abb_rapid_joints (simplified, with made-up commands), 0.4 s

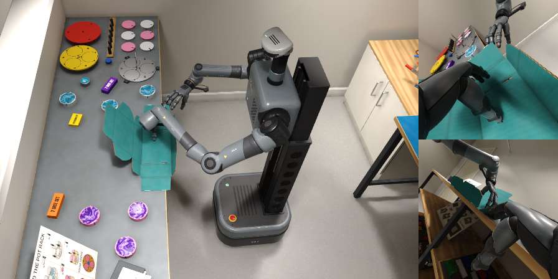R joints -22 34 12 111 111 -52 -78, 456 -281 830, 46 49 -74, 50 54 67, 96, tips 17 -19 119, 30 113 120, 6 113 121, -19 113 118. L joints 52 16 -44 78 70 -72 -37, 579 -90 881, 0 0 -100, -1 100 0, 90, tips 17 7 123, 28 -100 124, 6 -100 124, -17 -100 121. Torso joints 656. Base. Camera 523 1170 2408, -11 -61 -79, -99 11 5
T_ROB_R: MoveAbsJ [-22.0,33.7,11.6,110.7,111.0,-52.5,-78.4], v10, fine, tool0;
T_ROB_R: g_MoveTo 96.0;
T_ROB_R: Set_thumb [16.8,-19.1,118.5];
T_ROB_R: Set_index [29.8,112.5,119.8];
T_ROB_R: Set_middle [5.6,112.8,121.0];
T_ROB_R: Set_ring [-18.6,112.7,118.1];
T_ROB_L: MoveAbsJ [51.7,15.6,-43.7,77.9,69.6,-72.3,-37.4], v10, fine, tool0;
T_ROB_L: g_MoveTo 89.9;
T_ROB_L: Set_thumb [16.7,6.8,123.4];
T_ROB_L: Set_index [28.4,-99.5,124.4];
T_ROB_L: Set_middle [5.6,-99.7,124.4];
T_ROB_L: Set_ring [-17.3,-99.9,121.1];
Set_torso [655.8];
Set_base [0.0,0.0,0.0];

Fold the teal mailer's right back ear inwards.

T_ROB_R: MoveAbsJ [-16.4,46.8,9.3,110.2,106.2,-52.4,-61.6], v150, fine, tool0;
T_ROB_R: Set_thumb [17.0,-19.2,118.0];
T_ROB_R: Set_index [30.2,112.4,119.8];
T_ROB_R: Set_middle [5.6,113.4,121.2];
T_ROB_R: Set_ring [-18.9,112.5,118.2];
T_ROB_L: MoveAbsJ [46.4,22.9,-40.8,86.7,70.5,-74.4,-36.6], v150, fine, tool0;
T_ROB_L: g_MoveTo 71.1;
T_ROB_L: Set_thumb [16.7,-4.2,123.4];
T_ROB_L: Set_index [27.4,-87.5,124.4];
T_ROB_L: Set_middle [5.6,-88.7,124.4];
T_ROB_L: Set_ring [-16.3,-89.9,121.1];
Set_base [0.0,0.0,-0.1];
